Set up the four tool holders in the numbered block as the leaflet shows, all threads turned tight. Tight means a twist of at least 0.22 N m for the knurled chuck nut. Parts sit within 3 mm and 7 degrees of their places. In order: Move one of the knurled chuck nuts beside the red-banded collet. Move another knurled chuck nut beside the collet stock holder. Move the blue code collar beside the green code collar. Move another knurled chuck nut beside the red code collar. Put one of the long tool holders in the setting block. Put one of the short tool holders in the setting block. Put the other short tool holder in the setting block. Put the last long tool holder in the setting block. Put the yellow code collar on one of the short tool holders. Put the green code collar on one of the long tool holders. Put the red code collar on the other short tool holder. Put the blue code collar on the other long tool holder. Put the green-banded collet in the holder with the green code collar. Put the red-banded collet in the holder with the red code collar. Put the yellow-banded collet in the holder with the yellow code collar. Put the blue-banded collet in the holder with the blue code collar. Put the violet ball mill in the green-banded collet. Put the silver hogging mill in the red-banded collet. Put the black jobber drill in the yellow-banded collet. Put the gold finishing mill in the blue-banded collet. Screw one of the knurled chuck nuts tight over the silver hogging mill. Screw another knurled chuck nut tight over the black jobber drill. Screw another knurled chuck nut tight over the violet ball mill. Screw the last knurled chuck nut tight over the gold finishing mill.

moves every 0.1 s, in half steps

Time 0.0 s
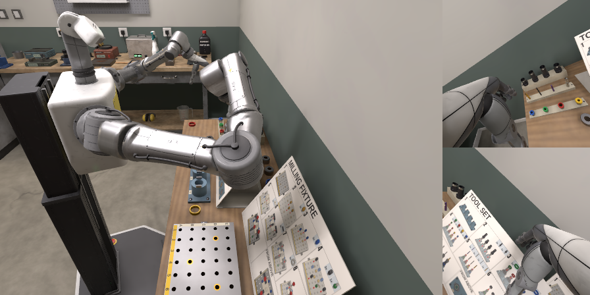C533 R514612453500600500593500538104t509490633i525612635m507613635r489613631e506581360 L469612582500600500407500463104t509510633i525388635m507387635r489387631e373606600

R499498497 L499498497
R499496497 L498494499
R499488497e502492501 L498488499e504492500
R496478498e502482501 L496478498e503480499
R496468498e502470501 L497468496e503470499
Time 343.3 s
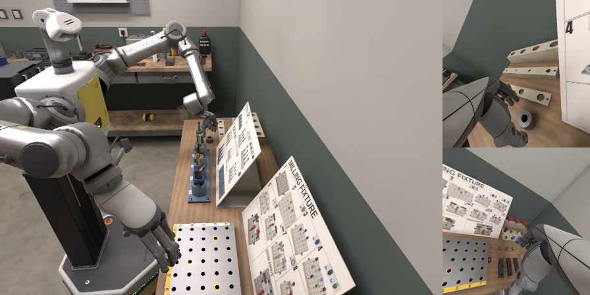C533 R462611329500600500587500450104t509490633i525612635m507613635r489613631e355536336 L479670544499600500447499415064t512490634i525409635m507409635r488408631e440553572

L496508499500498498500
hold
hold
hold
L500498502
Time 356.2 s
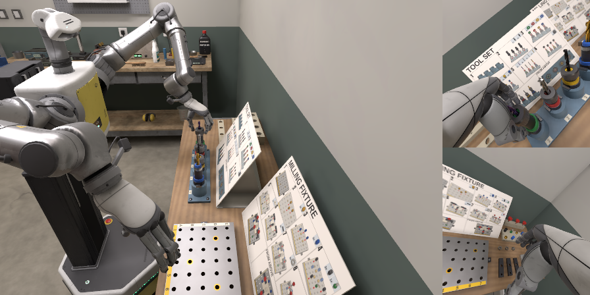C533 R461611330500600500587500450104t509490633i525612635m507613635r489613631e355536336 L470645507499600499400499506048t513482634i525417635m506417635r488419631e431536573

L498498498502384498500e552510402
L498500500502384500500i499500500
L498498502502384500500
L497498504502386500500e537530429
L497500504502386500500
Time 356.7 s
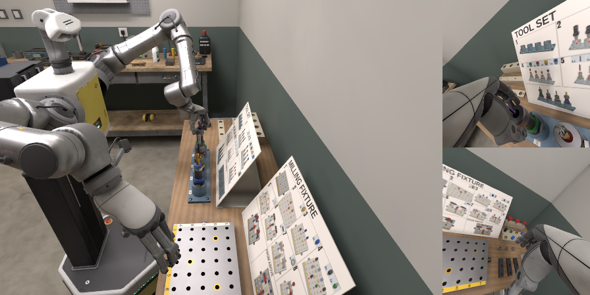C533 R461611329500600500587500450104t509490633i525612635m507613635r489613631e355536336 L470644507500600499444499417048t513482634i525417635m506417635r488417631e442541552

L498500502502384500500
L498500500500384500500
L498500500500384500500e521544487
L498500502500386500500
L497500504500386500500
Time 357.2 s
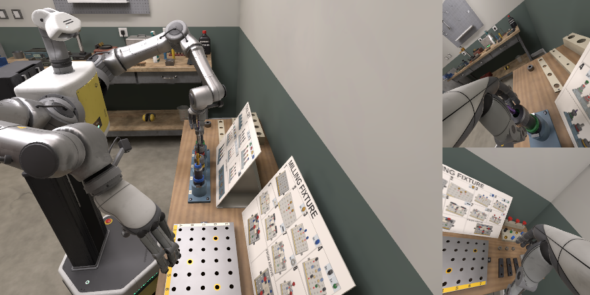C533 R461611329500600500587500450104t509490633i525612635m507613635r489613631e355536336 L470644507500600500534500406048t513482634i524417635m506417635r488417631e448551547

L497500504498384500500
L497500504498384500500e501534543
L500500502498384500500
L500500502498384500500
L498498502498386500500
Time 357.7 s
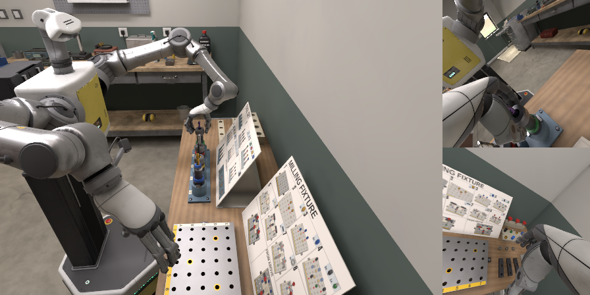C533 R461611329500600500587500450104t509490633i525612635m507613635r489613631e355536336 L470645507500600501600500492048t513482634i524417635m506417635r488417631e447560560

L497498504498384500500e469506584
L498498502498384500500
L498498502498384498500
L497500504498384498500
L499498504496384497500e440474577
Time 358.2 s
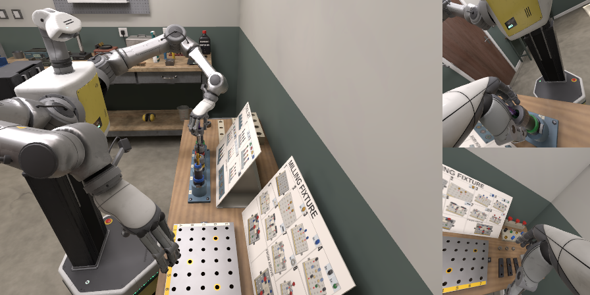C533 R461611329500600500587500450104t509490633i525612635m507613635r489613631e355536336 L470645507500600502557498582048t513482634i524417635m506417635r488417631e436558582

L500498502496384497500
L498496502496384497500
L498496502498384498500
L498496500498386498500
L498496500498414498500
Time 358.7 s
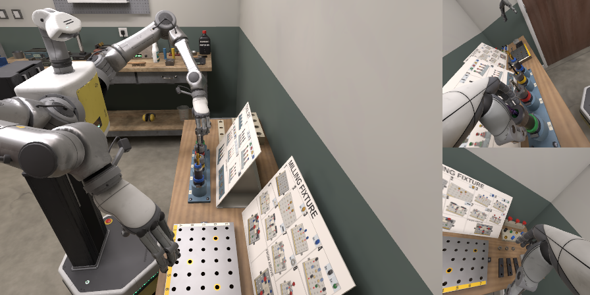C533 R461611330500600500587500450104t509490633i525612635m507613635r489613631e355536336 L470645507498600501459499591048t513482634i524417635m506417635r488417631e425542587

L497496504499456496500
hold
L499500506
hold
hold
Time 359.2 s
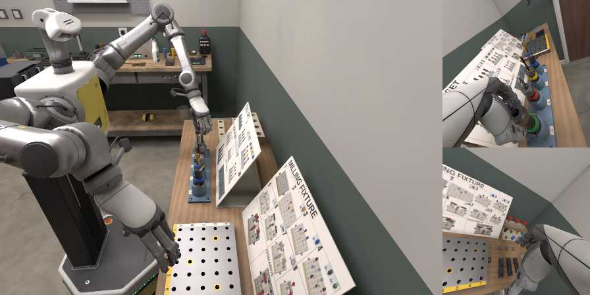C533 R461611330500600500587500450104t509490633i525612635m507613635r489613631e356536336 L470645507500600500442500581048t513482634i524417635m506417635r488417631e424536584

hold
L498496498
L498496500
hold
hold
hold
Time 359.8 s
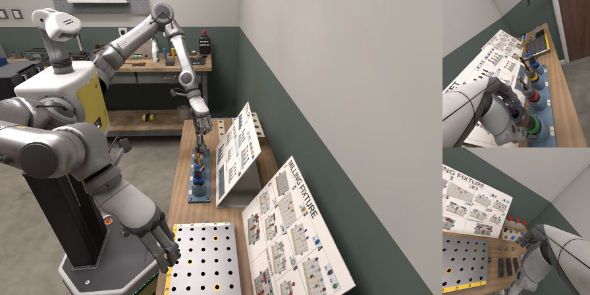C533 R461611329500600500587500450104t509490633i525612635m507613635r489613631e355536336 L470644507500600500442500582048t513482634i524417635m506417635r488417631e424536583

L498498502500502500500t500498500i500502500m500502500r500502500
Lt501495500i500505500m500506500r500506500
L498500502500504500500t501492500i500509500m500509500r500509500
L498500502500510500500t502491500i500505500m500505500r500505500
L498500502500546500500t500502500i500505500m500505500r500505500
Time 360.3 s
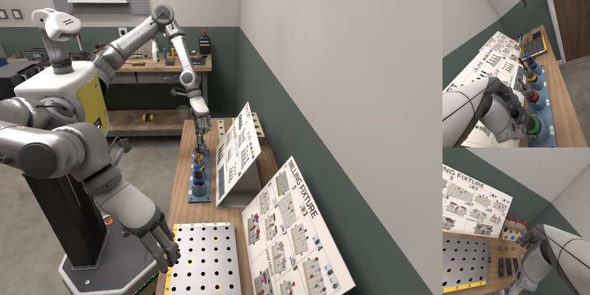C533 R461611329500600500587500450104t509490633i525612635m507613635r489613631e355536336 L470644506500600500448499586037t514477634i524424636m506424636r489424631e424537584

L498500502500584500500t500497499i500502499m500502499r500505500
L499500504500606500500t501487497i500507498m500504498
L499500504500610502500t502478495i499510497m500505498
L500500502500610502500t502477495i499512497m500507498
L498498500500610502500t501479495m500508498r500501500e559540443
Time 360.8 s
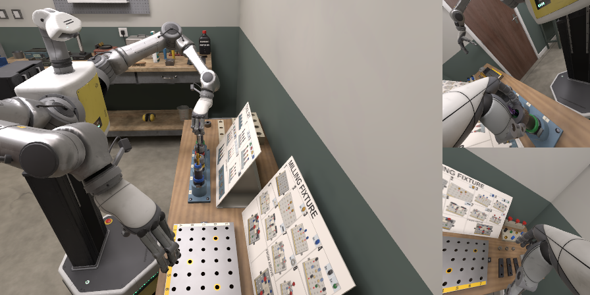C533 R461611330500600500587500450104t509490633i525612635m507613635r489613631e355536336 L470645507500600501539499592034t514475634i525425635m506424635r489429631e431557588

L498498500500610500500t501479495i499513497
L498498500500610500500t501479495
L498498500500610500500t501479495
L498500500502610502500t501479495e548504403
L498498500502610500500t501479495i498512497
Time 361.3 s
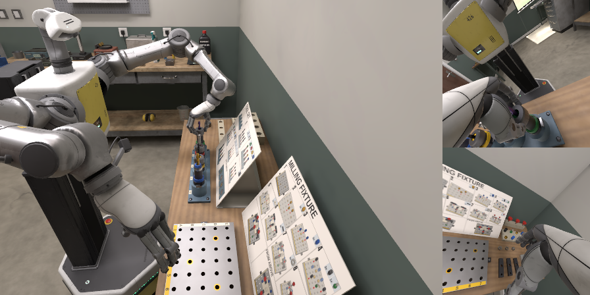C533 R461611330500600500587500450104t509490633i525612635m507613635r489613631e355536336 L470645507500600499598500519034t514475634i526426635m506425635r489430631e444561569

L498498500502610500500t501479495
L496498499502612500500t501479495
L496498499502612498500t501479495
L496498499502610498500t501479495e507470436
L496498499502610498500t501479495
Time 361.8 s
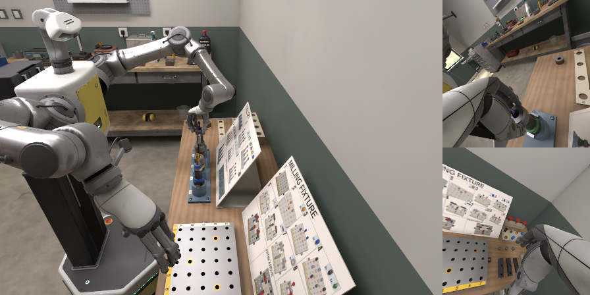C533 R461611329500600500587500450104t509490633i525612635m507613635r489613631e355536336 L470645507500600499570499428034t514475634i525426635m506425635r489430631e449557552

L496498499502612500500t501479495
L496498499502612500500t501479495
L496498499502610500500t501479495e487456483
L496498501500610500500t501479495i498513497
L496498501500610500500t501480494
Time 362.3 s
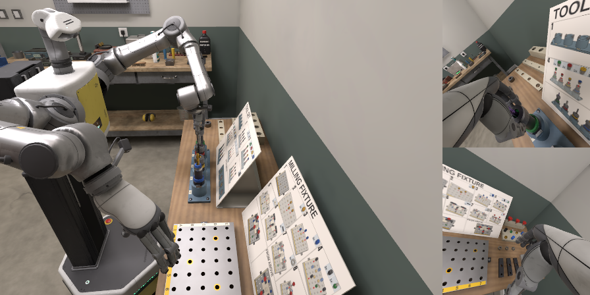C533 R461611329500600500587500450104t509490633i525612635m507613635r489613631e355536336 L470645507500600500478499402034t514475634i525425635m506424636r489430631e446546548

L496498501500610498500t501479494
L496498501500610498500t501479494
L496498501500612500500t501480494e468470557
L496498501500610500500t501480494
L496498501500612500500t501479495
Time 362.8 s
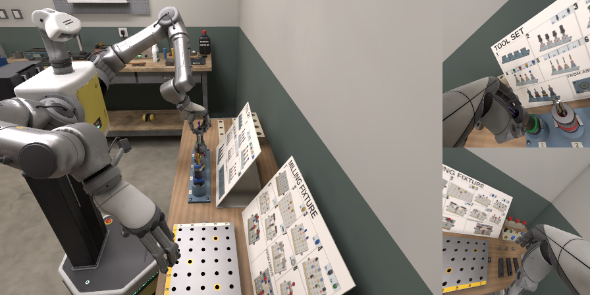C533 R461611329500600500587500450104t509490633i525612635m507613635r489613631e355536336 L470645507500600500407500464034t514475633i525425635m506424636r489430631e438539561

L496498501498610500500t501479495e454490589
L496498501498612502500t501479495
L496500501500612502500t501479495e452484563
L495500503498604500500t501479494e464468522
L496498501496566499500t501479494
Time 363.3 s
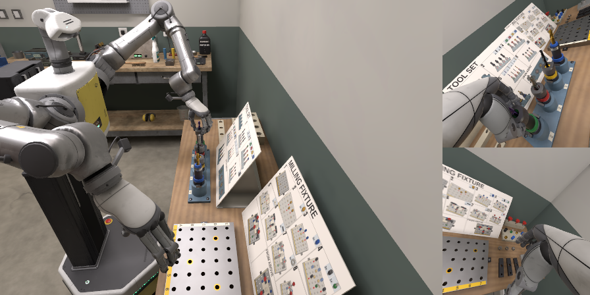C533 R461611330500600500587500450104t509490633i525612635m507613635r489613631e355536336 L470645507499600501413499550034t514475634i525425635m506424635r489430631e427534577

L498498502t501480495
L498498502498504500500t500483496i499511497m501507498
Lt500486497i499509498m501506498
Lt500486497
Lt500489498i499507499m500505499
Lt500496499i500502499m500502499
L496498501500498500500t500500499i500499500m500499500
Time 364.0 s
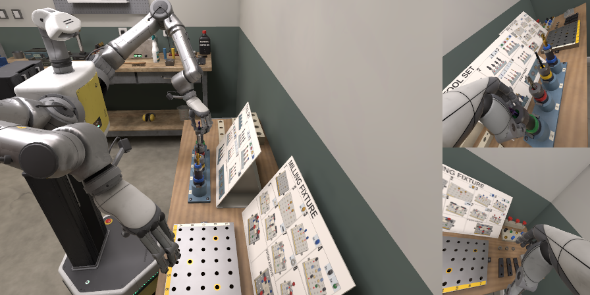C533 R461611329500600500587500450104t509490633i525612635m507613635r489613631e355536336 L470645507500600500419500559035t514476634i526425635m506424636r489430631e426532577

Lt500501500r500499500
L498498502500496500500m500499500r500498500
L498498502500490500500t500501500i500499500
L498500502500476500500t500502500i500497500m500497500r500496500
L496500501500440500500t499506500i500492500m500494500r500492500
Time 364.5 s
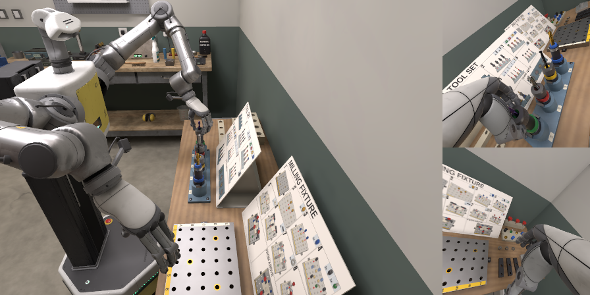C533 R461611329500600500587500450104t509490633i525612635m507613635r489613631e355536336 L470645507499600500411499546041t514479634i526422636m507421636r488427631e426534579

L498500502500406500500t499504500i499494500r500489500e538532470
L500498500500388498500m500497500
L498498498502384498500e557512409
L498498498502384498500t500499501
L498498502502386500500e547518405
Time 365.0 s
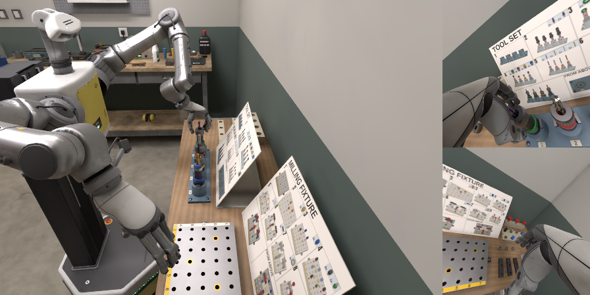C533 R461611329500600500587500450104t509490633i525612635m507613635r489613631e355536336 L470645506500600499413499450049t513482634i525417636m507417636r488417631e438540564

L497500504502384500500t500499500
L497500504502384500500
L496500501502384500500
L498500500500384500500e525540460
L498500500500384500500
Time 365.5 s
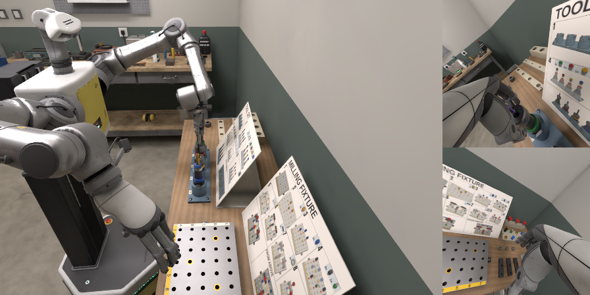C533 R461611329500600500587500450104t509490633i525612635m507613635r489613631e355536336 L470645507501600499489500401048t513481634i525417636m507417636r488417631e446548549

L498500502500386500500
L497500504500386502500
L498500502500386502500
L498500502500384500500e505538531
L498500502498384498500
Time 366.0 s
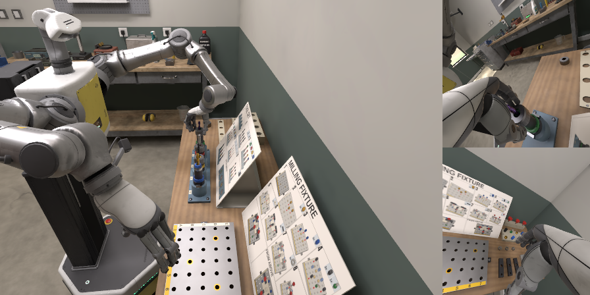C533 R461611329500600500587500450104t509490633i525612635m507613635r489613631e355536336 L470645507500600501586500449048t513481634i525417636m507417636r488417631e449559552

L497500504498386500500
L499500504498386500500
L500500502498384500500e474512579
L498500502498384500500
L498498502498384498500
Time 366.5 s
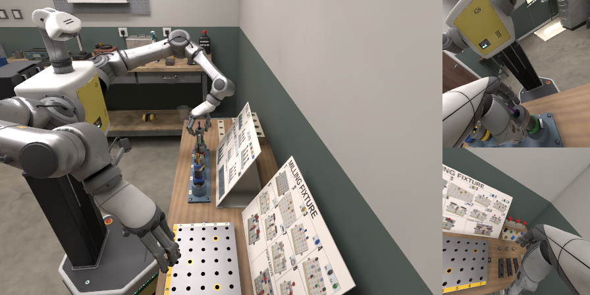C533 R461611329500600500587500450104t509490633i525612635m507613635r489613631e355536336 L470645507500600502588499548048t513481634i525417636m507417636r488417631e444563571

L497498504498384498500
L498498502496384497500e440482585
L498500502496384497500
L498498502496386497500
L498496502496384497500
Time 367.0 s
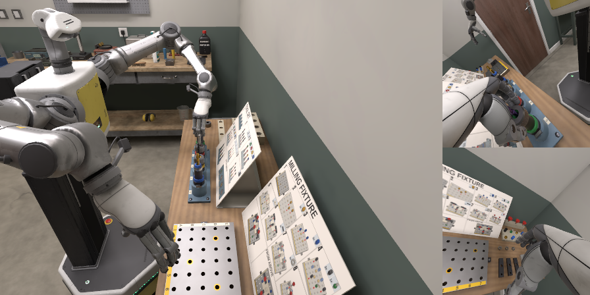C533 R461611329500600500587500450104t509490633i525612635m507613635r489613631e355536336 L470645507499600501503499600048t513481634i525417636m507417636r488417631e430557591

L498496500498384498500
L498496500498394498500
L498496502499432496500
L499496504499472496500
L499498504500494498500
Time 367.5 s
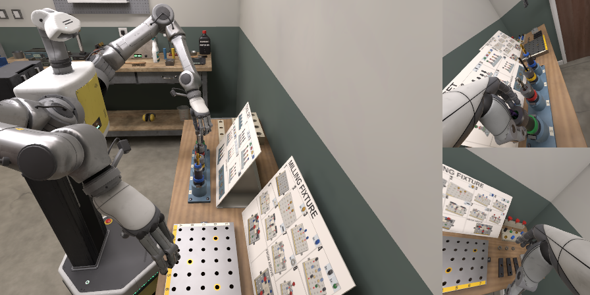C533 R461611329500600500587500450104t509490633i525612635m507613635r489613631e355536336 L470645506499600500444500583048t513481634i525417636m507417636r488417631e424538584

hold
hold
L498498502500502500500t500499500i500502500m500503500r500502500
L498498500500504500500t501495500i500506499m500506499r500505500
Lt501492500i500509499m500509499r500508500
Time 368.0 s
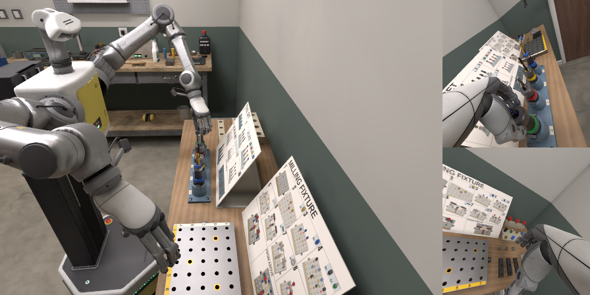C533 R461611329500600500587500450104t509490633i525612635m507613635r489613631e355536336 L470645506499600500445499584041t514479634i525421635m507421635r489420631e424538584

L498500502500510500500t502491500i500505500m500506500r500505500
L498500502500546500500t500502500i500504500m500505500r500505500
L498500502500586500500t500497499i500501500m500501500r500504500e513602555
L499500506498606500500t501487497i500505499m500503499
L499500504498610500500t502478495i499509498m500505498
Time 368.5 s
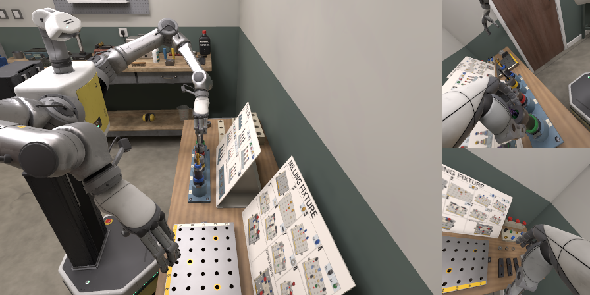C533 R461611330500600500587500450104t509490633i525612635m507613635r489613631e355536336 L470645507500600501503499600035t514476634i525425635m506423636r489427631e427554592

L500500500498610500500t502477494i499511497m500507497
L498498498500610502500t502478495i499512497m500509497r500501500
L498498498502608502500t502478495r500502500
L498498498502610500500t502478494e560516411
L498498498500610500500t502478494
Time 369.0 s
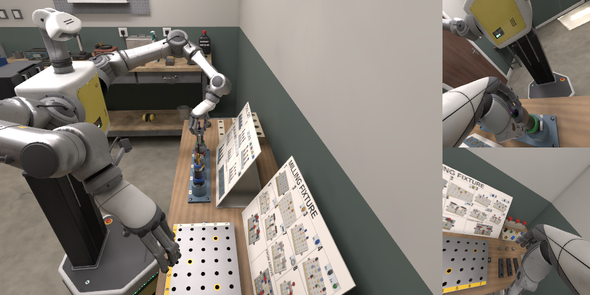C533 R462611330500600500587500450104t509490633i525612635m507613635r489613631e355536336 L470645507500600500585500553034t514475634i525425635m507424635r489429631e440564579

L498498498502610500500t502478494
L496498499502610500500t502478494e539496407
L496498499502610500500t501478494
L496498499502612500500t501478494
L496498499502612500500t502478494
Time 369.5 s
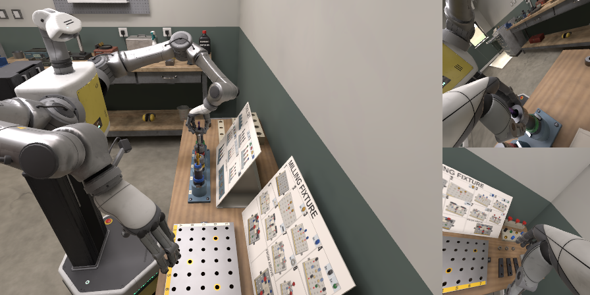C533 R461611329500600500587500450104t509490633i525612635m507613635r489613631e355536336 L470645507500600499591500458034t514475634i525425635m507424635r489430631e448563558

L496498499502610498500t501479494e509468439
L496498499502610498500t501479494
L496498499502610500500t501479495
L496498499502610500500t501479495
L498498502500610498500t501479495i498512497e486454489
